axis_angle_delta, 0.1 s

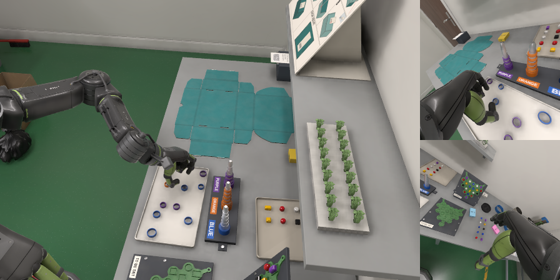R 445 -102 333, 0 0 -100, 100 0 0, 96, tips 15 -12 123, 21 106 124, 4 106 125, -13 107 122, -28 104 102. L 503 384 55, 22 -4 -97, -40 -91 -5, 19, tips 17 -23 106, 17 -70 107, 7 -44 74, -10 -41 65, -21 -40 59. Base. Camera 787 -288 913, -21 69 -69, 95 30 1

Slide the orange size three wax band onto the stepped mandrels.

right position: 0.0 0.0 0.0; rotation: -0.64 -0.76 0.06 0.1
left position: -3.5 0.2 -2.6; rotation: 0.08 0.19 0.98 3.6; thumb: 0.0 0.0 0.0; index: 0.0 0.0 0.0; middle: 0.0 0.0 0.0; ring: 0.0 0.0 0.1; little: 0.0 0.1 0.1
base: 0.0 0.0 0.0
